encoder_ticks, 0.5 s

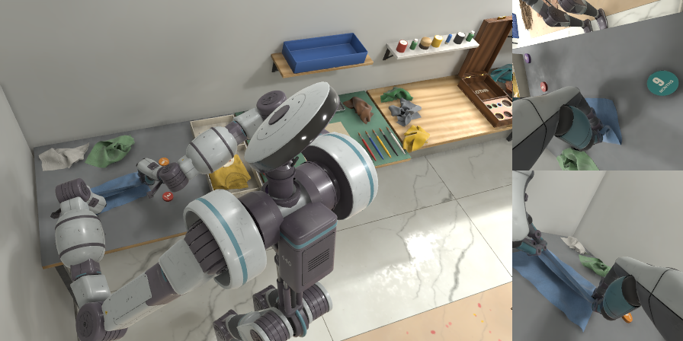R joints 85 18 -108 102 9 -74 101, 656 131 59, 26 4 -96, 96 12 27, 0, tips 21 53 152, 31 65 156, 6 55 151. L joints 29 39 -13 98 56 -74 -138, 703 360 55, 81 0 -59, 47 61 64, 0, tips 18 -50 153, 30 -61 154, 6 -58 153. Torso joints 523. Base. Camera -381 511 1531, 45 -42 -78, -58 -81 10
3014,2255,824,3210,2147,1201,3202,0,21,53,152,31,65,156,6,55,151,2381,2491,1902,3166,2691,1208,473,0,18,-50,153,30,-61,154,6,-58,153,523,0,0,2048

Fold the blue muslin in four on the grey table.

3006,2254,822,3209,2139,1196,3204,0,25,81,140,29,40,145,7,51,149,2414,2521,1864,3147,2734,1134,407,0,26,-82,138,28,-39,144,7,-50,148,524,0,0,2048
